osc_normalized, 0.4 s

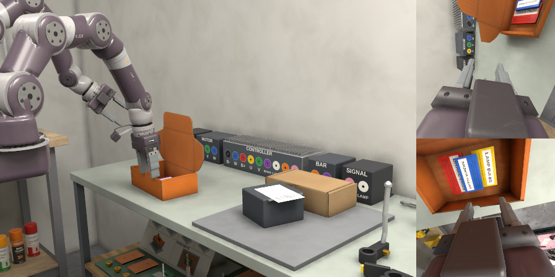R 473 2 76, 9 0 -100, 1 -100 0, 60. L 500 227 224, 71 -22 -67, -68 4 -74, 50. Base. Camera -153 -1247 464, 55 81 -21, 82 -57 -3

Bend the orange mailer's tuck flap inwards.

[0.001, 0.000, -0.002, 0.000, 0.000, 0.000, -0.27, 0.122, -0.072, 0.006, -0.552, 0.323, -0.217, -0.06, 0.000, 0.000, 0.000]
